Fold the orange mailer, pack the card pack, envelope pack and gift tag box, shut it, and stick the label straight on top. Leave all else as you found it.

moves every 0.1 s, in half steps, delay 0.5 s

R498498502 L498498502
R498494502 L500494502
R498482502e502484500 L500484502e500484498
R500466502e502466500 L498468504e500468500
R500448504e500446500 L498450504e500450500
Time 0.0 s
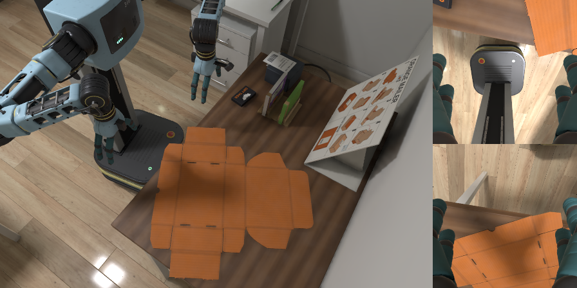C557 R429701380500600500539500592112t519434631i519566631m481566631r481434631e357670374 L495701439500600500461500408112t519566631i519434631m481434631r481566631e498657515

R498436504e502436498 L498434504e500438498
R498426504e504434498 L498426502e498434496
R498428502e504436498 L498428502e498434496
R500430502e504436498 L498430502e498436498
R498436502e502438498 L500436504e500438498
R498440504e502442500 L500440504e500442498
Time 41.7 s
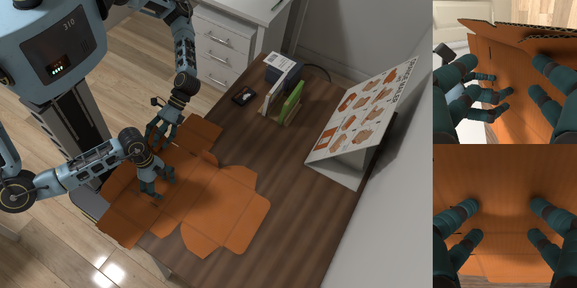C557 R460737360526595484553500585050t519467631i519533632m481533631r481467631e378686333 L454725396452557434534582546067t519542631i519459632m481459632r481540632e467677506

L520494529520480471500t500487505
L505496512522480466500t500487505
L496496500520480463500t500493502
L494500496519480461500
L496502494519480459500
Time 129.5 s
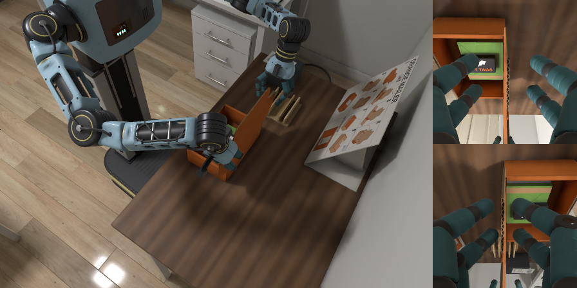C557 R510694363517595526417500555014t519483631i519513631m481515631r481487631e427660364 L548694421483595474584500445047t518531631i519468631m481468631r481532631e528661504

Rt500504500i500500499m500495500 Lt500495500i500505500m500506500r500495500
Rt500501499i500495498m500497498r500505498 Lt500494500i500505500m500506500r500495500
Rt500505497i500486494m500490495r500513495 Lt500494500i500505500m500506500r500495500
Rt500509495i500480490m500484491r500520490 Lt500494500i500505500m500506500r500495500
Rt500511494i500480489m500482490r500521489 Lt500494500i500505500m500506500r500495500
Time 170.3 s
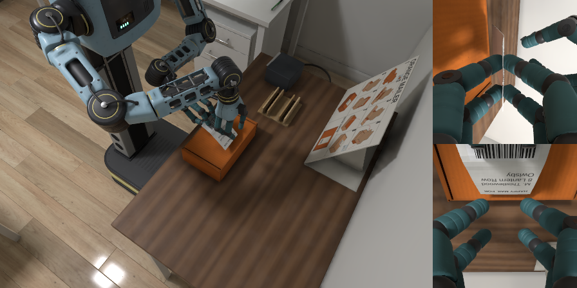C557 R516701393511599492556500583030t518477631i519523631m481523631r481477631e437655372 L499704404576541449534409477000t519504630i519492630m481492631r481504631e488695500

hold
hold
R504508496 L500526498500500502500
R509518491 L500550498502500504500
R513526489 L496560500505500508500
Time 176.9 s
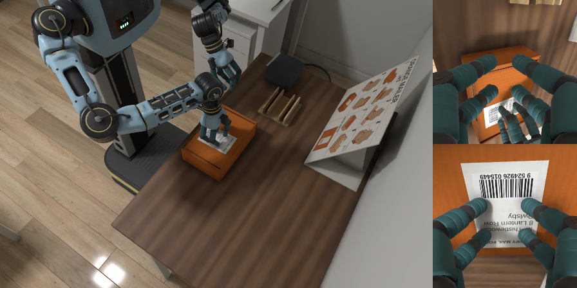C557 R503721401512599492556500583032t519475632i519523632m481523631r481477631e428666371 L519703446537588471578454457013t519514631i519485631m481485631r481515631e504689529

hold
hold
L498500500
hold
hold
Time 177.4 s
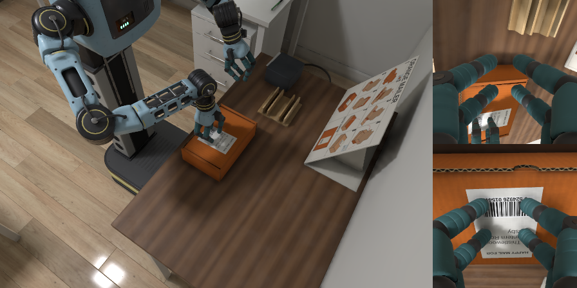C557 R499721403511599492556500583030t519477631i519523631m481523631r481477631e426666370 L527699450531593478585463463014t519515631i519485631m481485631r481515631e508686529

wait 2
R492482503t500487500i500514500m500512500r500489500 L498500500t500513500i500487500m500487500r500513500
R486456503t500480499i500520499m500515500r500485500 Lt500523500i500477500m500477500r500523500
R478428495500500500500i500519499 Li500479500
R465412488502500502500t500494500i500507500
R452402477502500504500t500501500i500499500 Lt500504500
R442398470502500506500
R435396462502500506500
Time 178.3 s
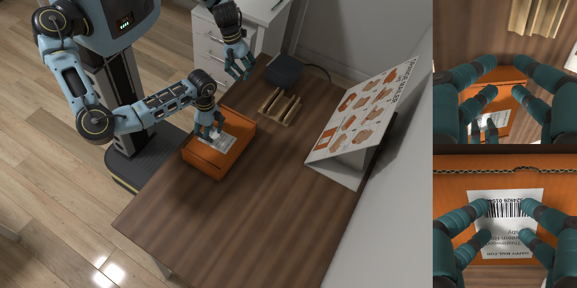C557 R499720403511599492556500583041t519471632i519529631m481527631r481473631e426665369 L527699450531593479585463463026t519522631i519479631m481480631r481520631e508686528

R435400462505500508500i500499500
R452426473
hold
L498500502
hold
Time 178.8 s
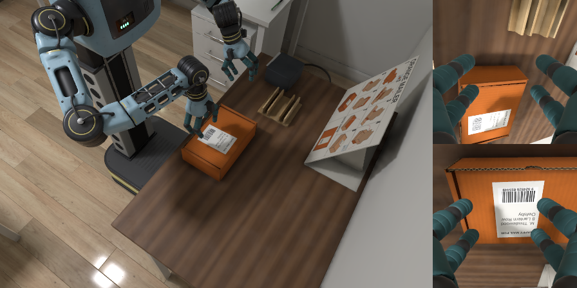C557 R491702400510599493556500583061t519461631i519539631m481537631r481462631e419658363 L527699450531593479585463463060t519538631i519462631m481463631r481537631e508686528

R498498500
hold
hold
hold
L498498502
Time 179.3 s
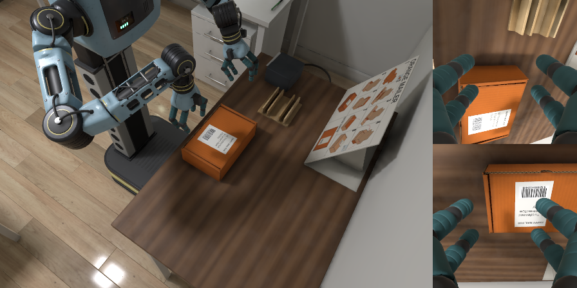C557 R484691395508600495556500583061t519461631i519538631m481537631r481462631e415654360 L527699450531593479585463463060t519538631i519462631m481462631r481538631e508686528

R498500500
hold
hold
hold
hold
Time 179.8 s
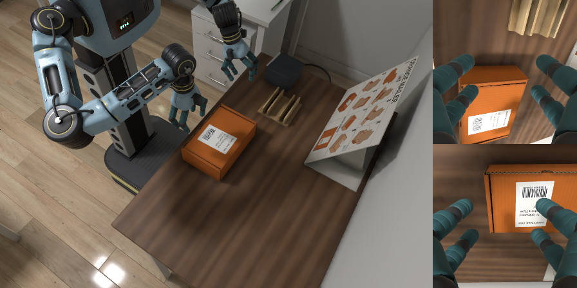C557 R484691395507600495556500583061t519461631i519538631m481537631r481462631e415654360 L527699450531593479585463463060t519538631i519462631m481462631r481538631e508686528

hold
hold
hold
hold
hold
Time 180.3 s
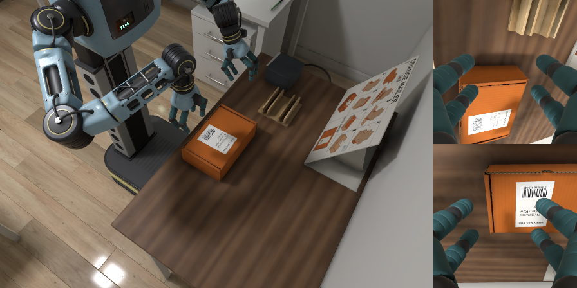C557 R484691395507600495556500583061t519461631i519538631m481537631r481462631e415654360 L527699450531593479585463463060t519538631i519462631m481462631r481538631e508686528

done
